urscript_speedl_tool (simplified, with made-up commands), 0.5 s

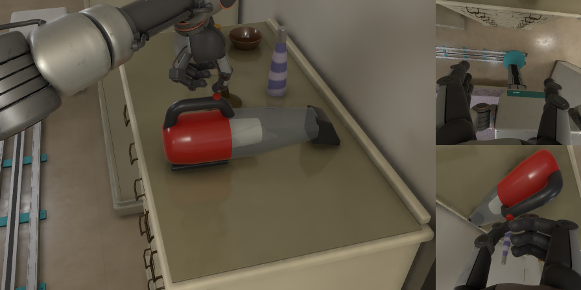R 1 503 782, 27 94 21, -91 18 38, 0, tips 0 0 145, 23 11 108, 0 11 108, -23 11 108. L -363 287 794, 0 100 0, 26 0 -97, 126, tips 0 76 145, 23 -74 147, 0 -74 147, -23 -74 147. Camera 680, 1 64 77, 100 -1 0

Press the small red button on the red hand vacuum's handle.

right: speedl(in_tool([0.007, 0.004, 0.029, 0.00, 0.00, 0.00]), a=5)
right: rq_move(255)
right: set_thumb([0.000, 0.000, 0.000])
right: set_index([0.000, 0.000, 0.000])
right: set_middle([0.000, 0.000, 0.000])
right: set_ring([0.000, 0.000, 0.000])
left: speedl(in_tool([0.000, 0.000, 0.000, 0.00, 0.00, 0.00]), a=5)
left: rq_move(0)
left: set_thumb([0.000, 0.000, 0.000])
left: set_index([0.000, 0.000, 0.000])
left: set_middle([0.000, 0.000, 0.000])
left: set_ring([0.000, 0.000, 0.000])
